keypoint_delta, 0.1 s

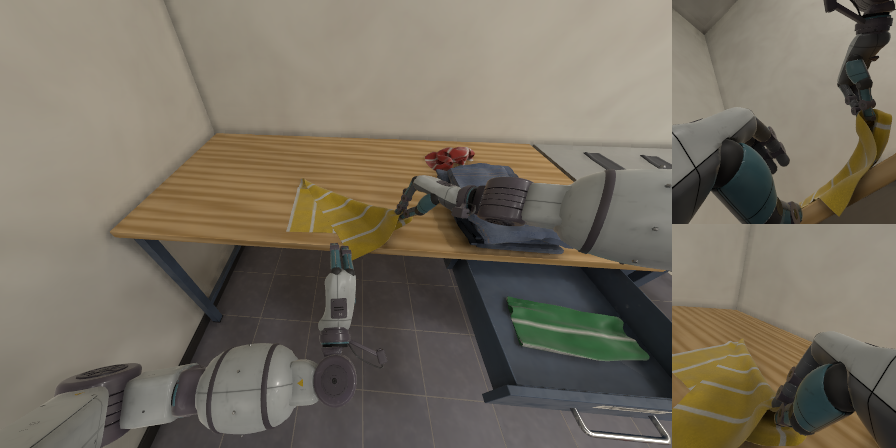R 193 433 488, -42 88 21, -28 -35 90, 0, tips 18 48 154, 30 60 154, 6 64 154. L 11 490 346, -4 34 94, 1 94 -34, 51, tips 22 -22 153, 30 -93 154, 6 -93 154. Base. Head 5 45. Camera 1327, 0 71 71, 100 0 0

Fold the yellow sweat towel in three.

R500500500t507534486i498481492m501491496 L529550487498474518497460501t500500500i500500500m500500500 B500500500
